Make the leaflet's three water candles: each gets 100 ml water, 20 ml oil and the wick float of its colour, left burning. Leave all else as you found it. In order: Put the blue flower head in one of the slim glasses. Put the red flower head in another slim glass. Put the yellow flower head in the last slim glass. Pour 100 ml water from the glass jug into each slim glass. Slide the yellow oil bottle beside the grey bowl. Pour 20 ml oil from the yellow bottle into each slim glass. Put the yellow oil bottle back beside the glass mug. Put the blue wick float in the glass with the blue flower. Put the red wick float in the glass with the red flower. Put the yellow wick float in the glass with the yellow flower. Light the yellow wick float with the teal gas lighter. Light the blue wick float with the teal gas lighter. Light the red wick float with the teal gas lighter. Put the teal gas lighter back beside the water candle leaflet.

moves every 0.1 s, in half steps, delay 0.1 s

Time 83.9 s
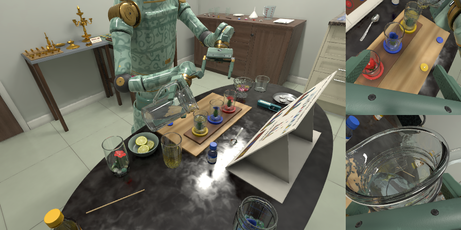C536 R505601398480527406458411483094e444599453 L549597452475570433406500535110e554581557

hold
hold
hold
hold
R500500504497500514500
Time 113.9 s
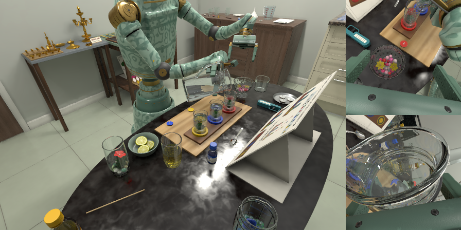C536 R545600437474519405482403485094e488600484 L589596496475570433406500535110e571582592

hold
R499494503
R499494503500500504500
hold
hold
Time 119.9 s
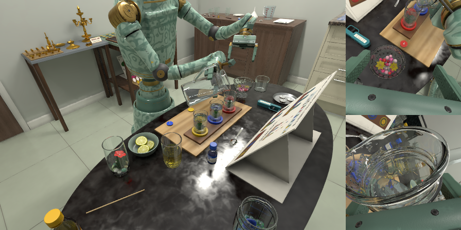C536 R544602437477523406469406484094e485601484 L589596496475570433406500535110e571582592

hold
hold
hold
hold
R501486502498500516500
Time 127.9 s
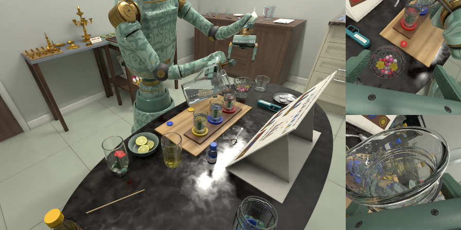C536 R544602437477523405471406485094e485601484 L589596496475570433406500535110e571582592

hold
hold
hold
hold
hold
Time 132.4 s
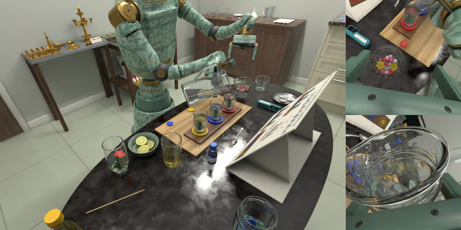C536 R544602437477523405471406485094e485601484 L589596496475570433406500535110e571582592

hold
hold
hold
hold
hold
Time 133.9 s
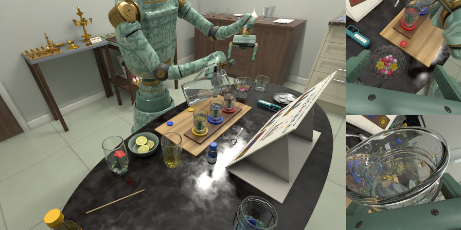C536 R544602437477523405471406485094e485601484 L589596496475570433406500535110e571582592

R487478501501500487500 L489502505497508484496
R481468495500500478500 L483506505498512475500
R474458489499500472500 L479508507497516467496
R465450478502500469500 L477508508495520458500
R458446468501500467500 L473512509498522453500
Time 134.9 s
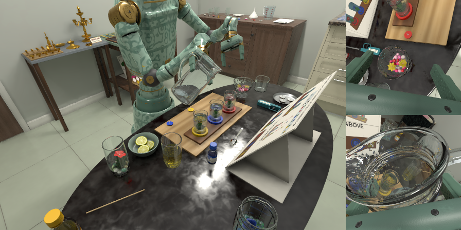C536 R529583426493535406426435482094e473605476 L580600499500574433440554559101e565590600

R463452429501498467500 L479508511495522452500
R472460414503496471500 L481506510497522451500
R482470401502496475500 L479504511497522451496
R492482395503496481500 L481504512497522451500
R498490394505494487500e461466430 L482506514496524454500
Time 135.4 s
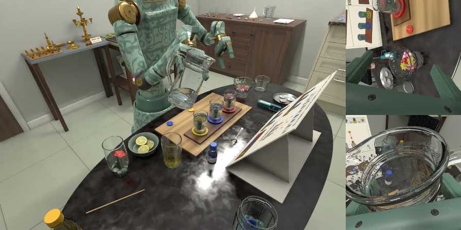C536 R521572404508537408410463477094e464602462 L574602502518566427484575564097e559595608

R501492395504492490500e462462431 L482504514496524454500
R500492393504492490500 L482502514497522451500
R502494393504494490500 L482502514497522451500
R502492393503494488500 L482502514495524452497
R500492393503494488500 L483502516495524452500
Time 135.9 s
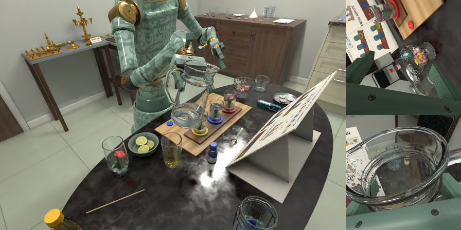C536 R521571374520539410408477470094e455592445 L569603505528553420533573560097e556596618

R500492392505492487500 L483500516497524451497
R500492393506492489500 L483500516497524451500
R501494395506494489500 L484500518495522452500
R500504398504494490500 L486500519495522452500
R498520403503494488500 L484500520495524452500
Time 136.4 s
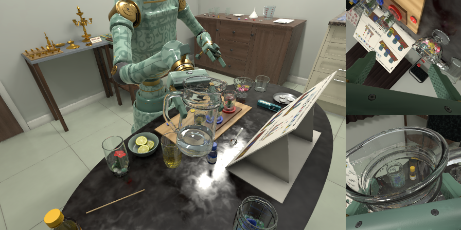C536 R522571344532538413408491462094e452578433 L565604509529536411574550545092e554593630

R496550430503496492500 L486500517495524452500
R495574457502498495500 L486500519495522452500
R497588484e518514512 L488498518495520458500
R497594499 L490498517498518464500
R498588505 L493498514497512473500
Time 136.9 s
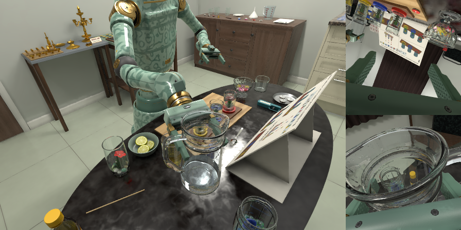C536 R522587327539536415409498458094e457573431 L561604514522520404596514525092e553588639

R498576505 L495498509497508484500
R498556505 L496498506499504492500
R500538504
R499522503
R500516504
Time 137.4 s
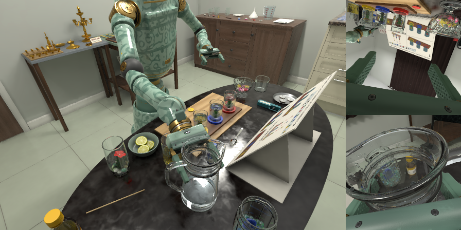C536 R522607327538537415409498458094e461575433 L560604516517516403598500518092e552587641

R500508504
R499502503503500497516
hold
hold
hold
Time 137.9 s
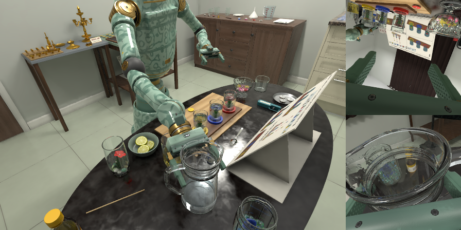C536 R522609327539537416409500458110e463575434 L560604516517516403598500518092e552587641

hold
hold
hold
R500500500
R499502498 L501498497
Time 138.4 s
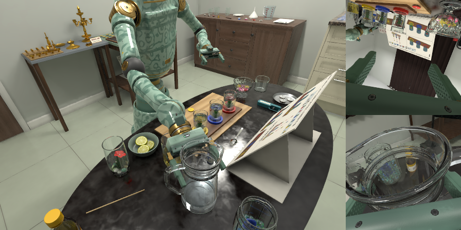C536 R522609327539538416409500458110e462575434 L560604516518516403598500518092e552587641

hold
hold
hold
R498498505
R493494514
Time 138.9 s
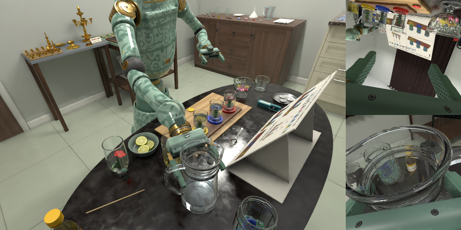C536 R522609327539538416409500458110e463575433 L560604515517516403598500518092e552587641

R487486530
R479480548497500499500e437552525
R467470571495500498500e417560535
R461462586497500497491e408554539
R474456583509496490500e424530526
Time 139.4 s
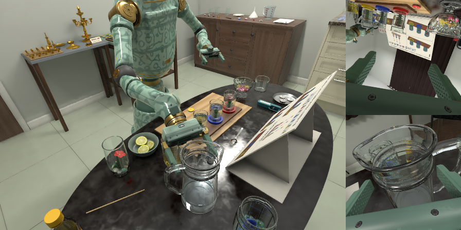C536 R518605338539536415409500458110e448586439 L560604515517516403598500518092e552587641

R494458568523494482494
R512466549534496479500
R523474538545498479495
R526476535550502479500
R524478536551506483497
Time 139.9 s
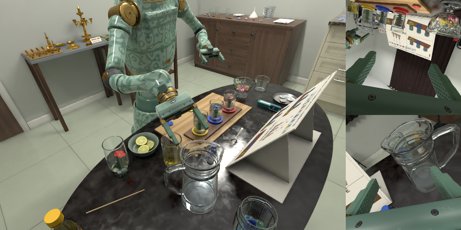C536 R517596354547548426412524459090e438588441 L560604515518516403598500518092e552587641

R519482535552512484500e545488489
R516484532552518489497
R514486533549522492500
R511486532546526496497
R510486533547530498500
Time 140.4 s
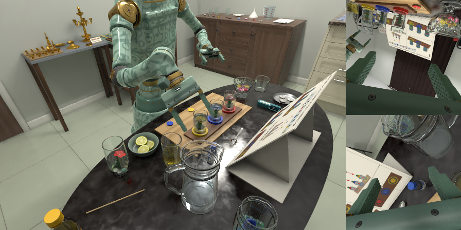C536 R522591363548571448414550489084e449584438 L560604515518516403598500518092e552587641

R509488531545532498497
R508488529543534499500
R508488529540538502500e559476501
R506488530536540504500e560478503
R509490531536542504495
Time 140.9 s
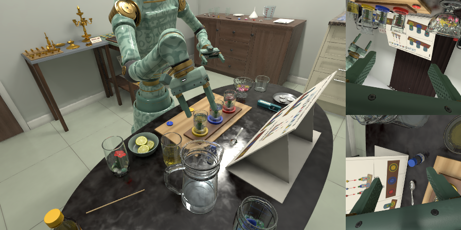C536 R525588372536587468419547536078e464578436 L560604515518516403598500518092e552587641

R508490529535542505500
R508490529533544506497
R509490531531544506500
R509490531527546508497
R510492528523542508500
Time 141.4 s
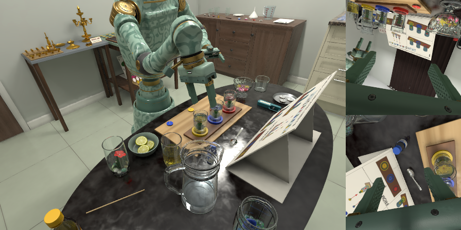C536 R528585380523596486441525577070e478571437 L560604515518516403598500518092e552587641

R510490524518538507500e523478503
R510492524517538508496e478472474
R510494528517544510500e462468462
R510496533518550512497e468464466
R514496533514552512500e480462474
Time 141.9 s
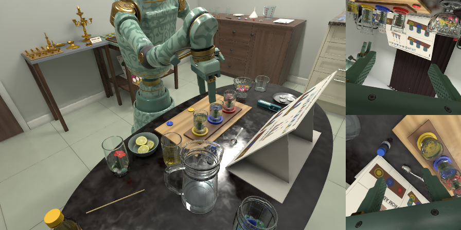C536 R531583387513599497475506597063e480564435 L560604515518516403598500518092e552587641

R516498532510552513500e484460478
R513500529505544511500e489466485
R511502526501538508500e493474488
R510504518500526504500e495484493
R507506510499516503500e498494496
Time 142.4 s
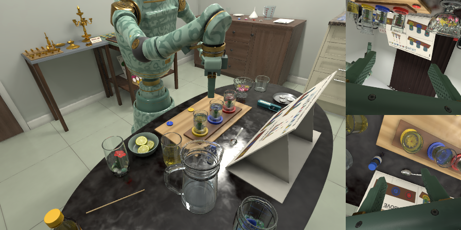C536 R535583395501600500517499598060e476554430 L560604515517516403598500518092e552587641

hold
R499500503500502500500
hold
hold
B500499500
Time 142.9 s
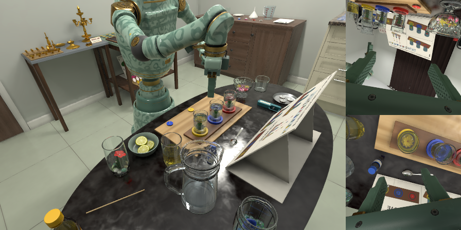C536 R536584397500600500525500597060e476554429 L560604515517516403598500518092e552587641

B499496500
B498492500
B496487501
B495482501
B494477501
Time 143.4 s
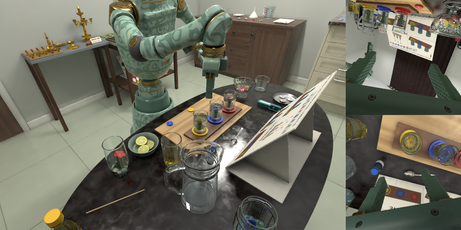C536 R534584395500600500525500597060e473554427 L558604513518516403598500518092e550587638

B493473501
B492468502
B491465502
B489461502
B488458502
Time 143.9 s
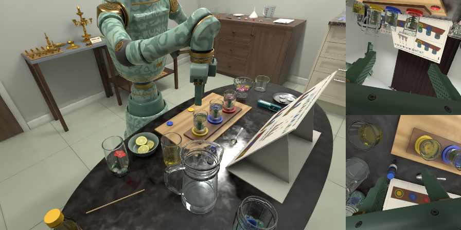C536 R523584384500600500524500597060e463554416 L546604503518516403598500518092e538587628

B488455502
B488453502
B487449502
B486448503
B485446503
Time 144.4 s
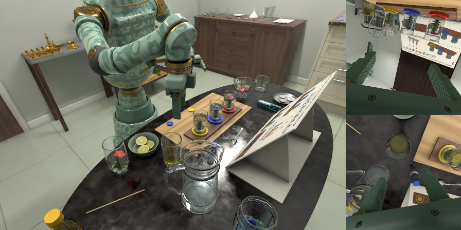C536 R506584366500600500523500597060e445554398 L528604486519516403598500519092e518587611

B485445503
B486444502
B486445502
B485445503
B485446503
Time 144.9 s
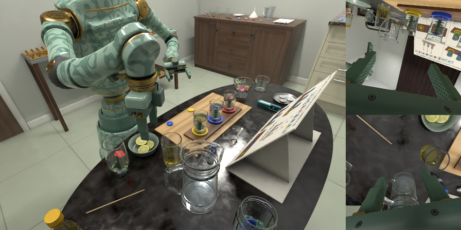C536 R485584345500600500522500597060e424554377 L506604465520516403598500520092e495587590

B486448502
B487449502
B487451503
B488453503
B489457502
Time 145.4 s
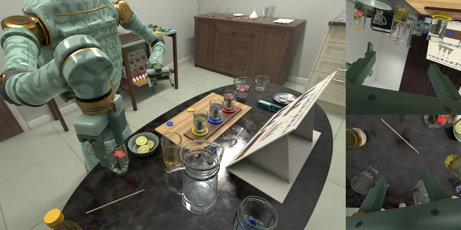C536 R466584326500600500521500598060e405554356 L486604445521516404598500521092e474587570

B489461502
B490463502
B491468501
B492471501
B494476501
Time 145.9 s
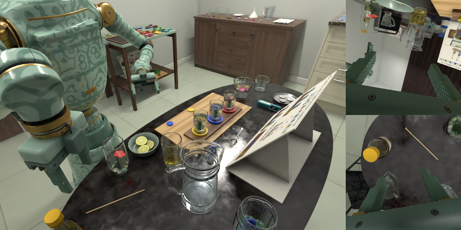C536 R451584311500600500521500598060e390554341 L470604430522516404598500522092e458587555

B495481501
B496485501
R501498502 B497490501
B499495500
hold
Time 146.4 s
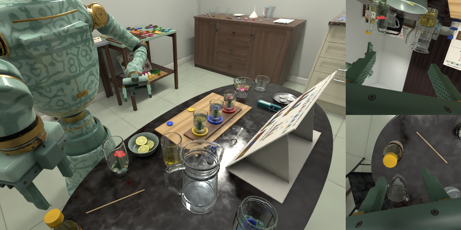C536 R445584304500600500520500598060e384554334 L463604423522516404598500522092e450587548

hold
hold
hold
R493514494
R486530487e482510493
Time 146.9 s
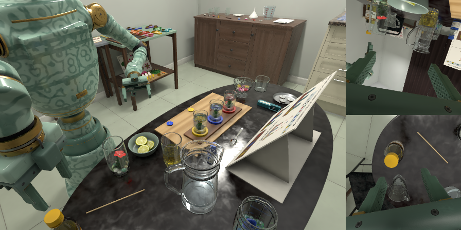C536 R445584303500600500520500598060e383554333 L463604423522516404598500522092e450587548

R479544481
R475548478
R483546486
R490540491
R497532497
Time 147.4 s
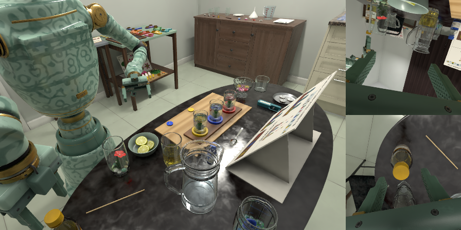C536 R440595299500600500520500598060e379559332 L463604423522516404598500522092e450587548

R498526501
R500516500
hold
hold
R498498501500500500460
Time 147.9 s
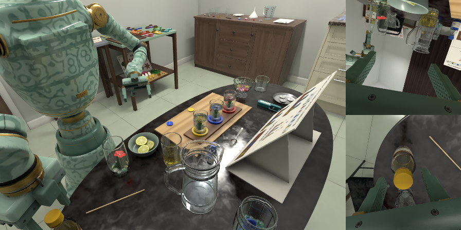C536 R440601298500600500520500598060e378562333 L463604423522516404598500522092e450587548

R498498501500500500460
R498498501500500500460
R500498500500500500470
hold
hold
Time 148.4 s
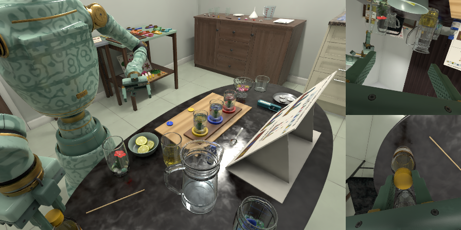C536 R440601298500600500520500598029e378562333 L463604423522516404598500522092e450587548

hold
hold
hold
hold
hold
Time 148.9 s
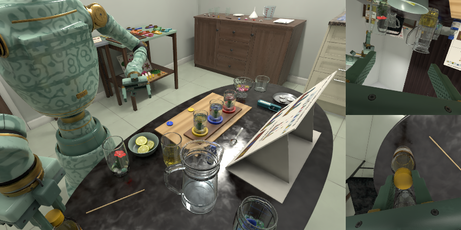C536 R440601298500600500520500598029e378562333 L463604423522516404598500522092e450587548

hold
R499498503
hold
hold
hold
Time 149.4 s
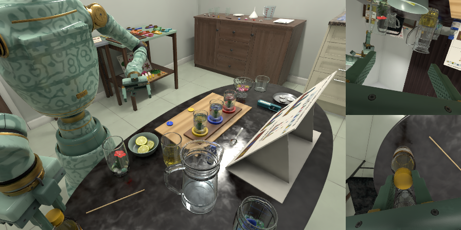C536 R440601298500600500520500598029e378562333 L463604423522516404598500522092e450587548

R499474503
R499450507500502500500
R497430528500508500500
R491424551500514500500e468458477
R485444578500522500500e454462474
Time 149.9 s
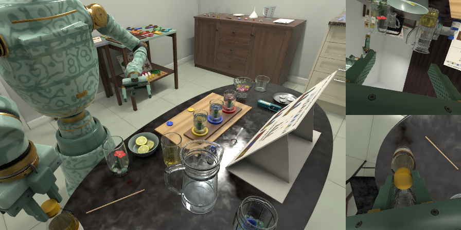C536 R440592301500600500523500597029e377558331 L463604423522516404598500522092e450587548

R481472599502528499500e452474479
R480492611503530501500e459484485
R479496615503532501500
R481500613503530501500
R481498613503530501500
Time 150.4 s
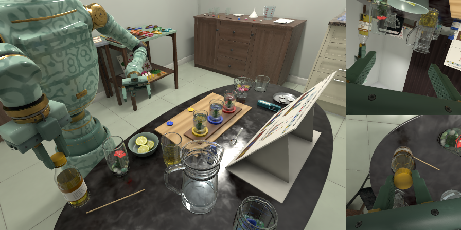C536 R435585327500600499546501589029e366551326 L463604423522516404598500522092e450587548

R479498613503532501500
R481498614502532499500
R488498614502534499500e528490505
R494496613501536502500e546490511
R505496609501538502500
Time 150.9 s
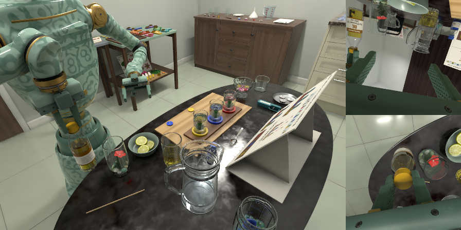C536 R431585357501600499570500571029e367547326 L463604423522516404598500522092e450587548

R517496601500538500500
R527496593502538499500
R535494587502538499500
R543494575500538500500e572460537
R550494568499538498500e567446541
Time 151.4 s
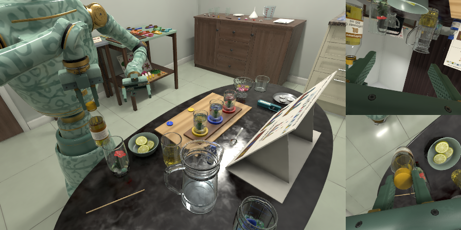C536 R436584383499600500591501542029e386541332 L463604423522516404598500522092e450587548

R560492559501538497500e560442544
R567492556501538497500e559440551
R568494554499538498500e559436562
R567492550499538498500e551422569
R565492546501536497500e543418575
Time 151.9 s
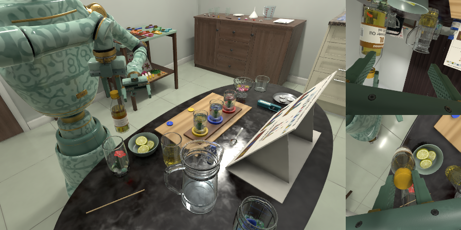C536 R453584399499600500600501507029e404525346 L463604423522516404598500522092e450587548

R561492541501532497500e537430578
R546492532499526498500e529452564
R532494523499518498500e515468546
R518494512
R506494504501502497500
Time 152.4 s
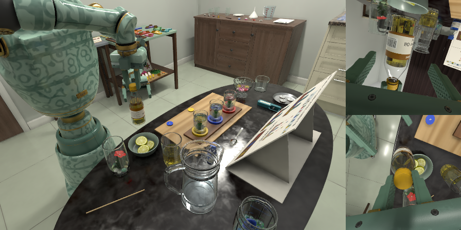C536 R466583409499600500598501480029e413510364 L464604423522516404598500522092e450587548

hold
hold
L501502482498496501500
L502506464497494499500
L506508454497494499500
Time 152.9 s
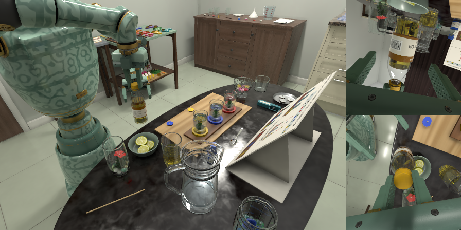C536 R467582410500600500598500479029e413509364 L464604422523516404597500523092e450589546

L509508449497496499500
L510508448
L512506451500498500500
L511504460
L509504470
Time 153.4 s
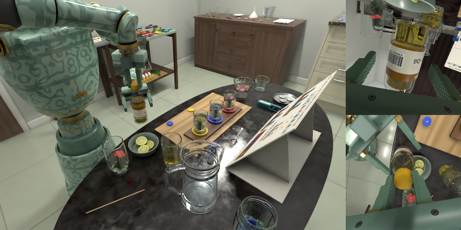C536 R467582409500600500598500479029e413509364 L466607408526514404596500526092e451596533

L504502483
hold
hold
L499498503500500500494
hold
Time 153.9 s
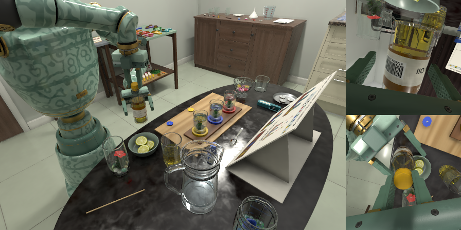C536 R467582409500600500598500479029e413509364 L467607403526514405596500527092e452597528

L500500500500500500494
hold
L498498501500500500494
hold
L498498501500500500494
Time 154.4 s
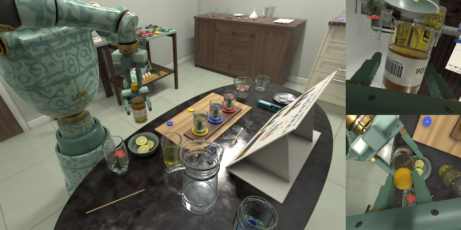C536 R467582409500600500598500479029e413509364 L467607404526514405596500527074e452597528

hold
L500500500500500500494
hold
L498498501500500500494
L498498501
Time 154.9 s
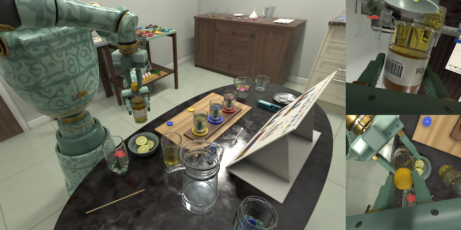C536 R467582409500600500598500479029e413509364 L468607404526514405596500527062e452597528

L498498501500500500494
hold
L498498501500500500494
hold
L498498501499500498494
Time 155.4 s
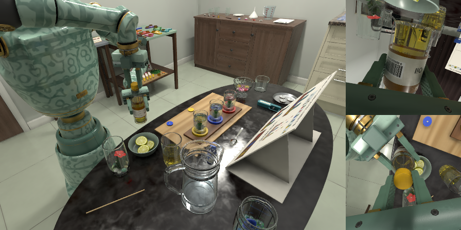C536 R467582410500600500598500479029e413509364 L467607404526514405596500527052e452596528

hold
hold
R500498500500484500500
R500498500500466500500
R498500501500444500500 L497500499
